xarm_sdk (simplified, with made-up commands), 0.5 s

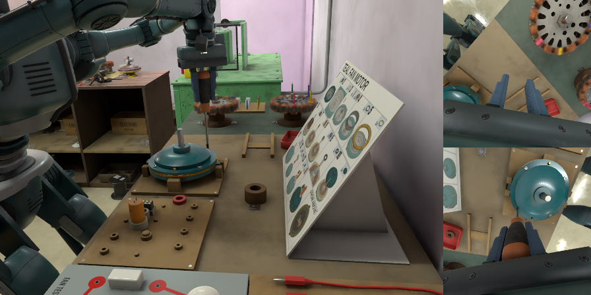R 442 106 187, 0 -1 -100, -91 -42 1, 29. L 407 349 197, 0 0 -100, 82 58 0, 30. Base. Camera 616 -747 386, -15 92 -36, 99 14 -5
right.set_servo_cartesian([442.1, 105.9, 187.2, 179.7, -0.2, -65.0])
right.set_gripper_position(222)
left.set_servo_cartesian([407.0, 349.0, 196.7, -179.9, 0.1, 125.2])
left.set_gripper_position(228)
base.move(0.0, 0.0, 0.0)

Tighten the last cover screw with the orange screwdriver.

right.set_servo_cartesian([442.8, 105.3, 191.5, 179.7, -0.2, -31.6])
right.set_gripper_position(0)
left.set_servo_cartesian([407.1, 349.1, 196.4, -180.0, 0.0, 125.4])
base.move(0.1, 0.0, 0.0)
